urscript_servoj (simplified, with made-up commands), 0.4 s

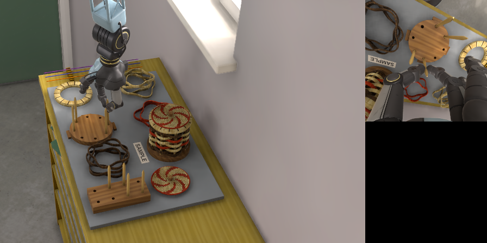R joints -3 64 10 106 -19 12 -75, 633 144 119, -3 9 -100, -20 97 9, 1, tips 0 -14 174, 30 99 175, 0 10 177, -30 99 175. Torso joints 856. Base. Camera 119 -1235 1315, 38 66 -65, 89 -45 7
servoj([-0.0521, 1.1204, 0.1782, 1.8516, -0.3401, 0.2008, -1.3108])
rq_move(253)
set_thumb([0.000, -0.014, 0.174])
set_index([0.030, 0.099, 0.175])
set_middle([0.000, 0.010, 0.177])
set_ring([-0.030, 0.099, 0.175])
set_torso([0.856])
set_base([0.000, 0.000, 0.0000])

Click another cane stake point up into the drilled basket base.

servoj([-0.0571, 1.1206, 0.1722, 1.8541, -0.3425, 0.1890, -1.3065])
rq_move(255)
set_thumb([0.000, 0.004, 0.165])
set_middle([0.000, -0.018, 0.161])
set_base([0.000, 0.000, -0.0001])
